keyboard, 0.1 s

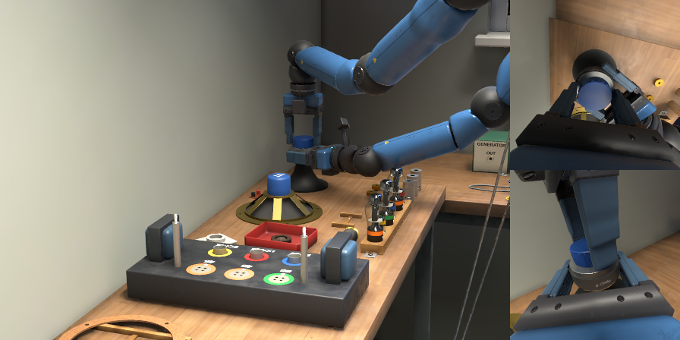R 116 555 2181, -68 8 72, 73 0 69, 78. L 118 517 2179, 0 100 0, 94 0 -33, 63. Base. Camera 643, 0 26 96, 100 2 0

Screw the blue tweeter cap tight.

R> x10 L> x17
